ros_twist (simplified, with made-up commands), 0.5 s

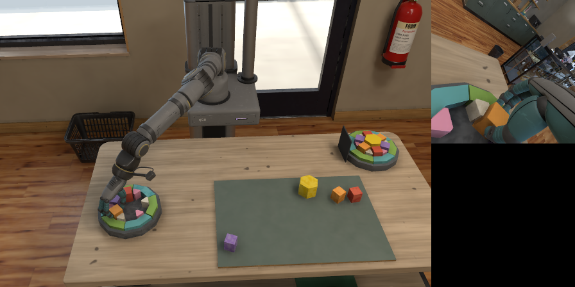R 652 -310 54, 5 -4 -100, 67 -74 6, 30, tips 13 16 105, 20 59 105, 5 59 106. Base. Camera 1419 -23 974, -75 2 -66, 3 100 -1

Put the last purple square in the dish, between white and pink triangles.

twist: {linear: {x: 0.024, y: 0.075, z: 0.060}, angular: {x: 0.05, y: -0.05, z: 0.07}}
gripper: {position: 0.045}
thumb: {thumb_x: 0.000, thumb_y: -0.008, thumb_z: 0.000}
index: {index_x: 0.000, index_y: 0.017, index_z: 0.000}
middle: {middle_x: 0.000, middle_y: 0.017, middle_z: -0.002}
cmd_vel: {linear: {x: 0.000, y: 0.000}, angular: {z: 0.000}}
